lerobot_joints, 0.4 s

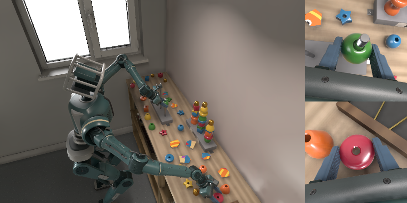R joints 94 61 -121 53 -106 34 50, 597 -668 23, 53 -45 -72, -64 -77 0, 54. L joints 119 18 -116 105 -114 61 91, 545 19 158, 69 -8 -72, -11 -99 0, 46. Torso joints 293. Base. Camera 111 -1122 1166, 22 75 -63, 95 -30 -3
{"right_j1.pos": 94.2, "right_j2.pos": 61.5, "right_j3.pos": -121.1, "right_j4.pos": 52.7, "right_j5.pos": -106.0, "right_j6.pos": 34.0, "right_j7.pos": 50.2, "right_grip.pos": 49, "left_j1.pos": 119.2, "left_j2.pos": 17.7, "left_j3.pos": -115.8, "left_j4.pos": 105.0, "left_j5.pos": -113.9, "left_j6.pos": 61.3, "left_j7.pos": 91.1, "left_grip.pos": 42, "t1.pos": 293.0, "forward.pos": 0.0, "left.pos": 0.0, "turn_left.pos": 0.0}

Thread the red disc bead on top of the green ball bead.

{"right_j1.pos": 102.8, "right_j2.pos": 65.8, "right_j3.pos": -121.1, "right_j4.pos": 63.2, "right_j5.pos": -110.9, "right_j6.pos": 41.3, "right_j7.pos": 51.8, "right_grip.pos": 40, "left_j1.pos": 111.5, "left_j2.pos": 15.4, "left_j3.pos": -121.1, "left_j4.pos": 105.2, "left_j5.pos": -125.7, "left_j6.pos": 59.2, "left_j7.pos": 100.2, "left_grip.pos": 33, "t1.pos": 293.5, "forward.pos": 0.0, "left.pos": -0.1, "turn_left.pos": 0.0}
